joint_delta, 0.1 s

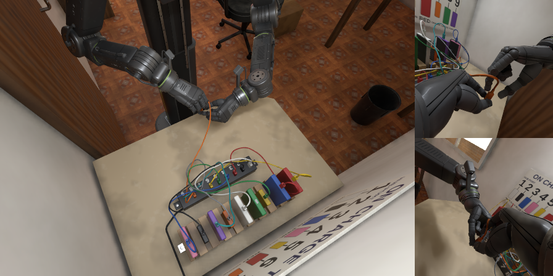R joints -28 23 -5 141 31 -57 -5, 338 -134 174, 17 24 -96, 86 45 26, 10, tips 13 23 104, 13 56 105, 5 37 62, -8 33 56, -18 33 50. L joints 18 11 -46 87 85 -55 -1, 346 -130 146, -65 -62 -44, -68 73 -2, 0, tips 14 -32 104, 14 -46 106, 5 -38 53, -9 -36 47, -19 -35 43. Torso joints 935. Base. Camera 671 -340 759, -35 25 -90, 57 82 1

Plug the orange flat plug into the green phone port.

R500500500500500500500499t500500500i500500500m500500499r500500500l500500500 L500500500500500500500501t502483493i503519492m500500500r500501500l500500500 B500500500
